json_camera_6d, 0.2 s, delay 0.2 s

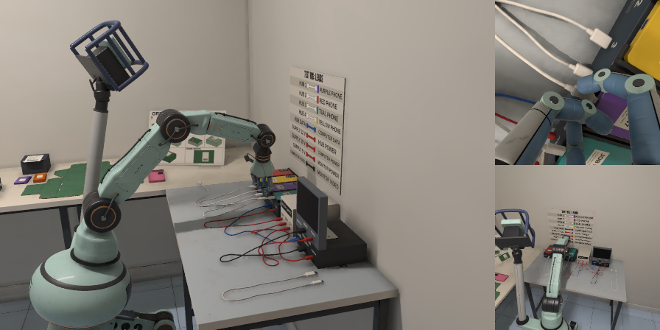R 57 105 1822, -1 85 53, 97 -11 20, 18, tips 0 28 102, 12 2 132, -12 1 132. Base. Camera 710, -2 -95 -30
{"arm": {"position": [0.057, 0.105, 1.822], "rotation": [-0.229, -0.515, 0.826, 0.973, -0.109, 0.202], "gripper": 0.018, "thumb": [0.000, 0.028, 0.102], "index": [0.012, 0.002, 0.132], "middle": [-0.012, 0.001, 0.132]}, "base": [0.000, 0.000, 0.000]}

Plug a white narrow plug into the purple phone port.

{"arm": {"position": [0.064, 0.105, 1.823], "rotation": [-0.238, -0.521, 0.820, 0.970, -0.178, 0.168], "gripper": 0.003, "thumb": [0.000, 0.028, 0.102], "index": [0.001, 0.002, 0.127], "middle": [-0.001, 0.002, 0.127]}, "base": [0.000, 0.000, 0.000]}
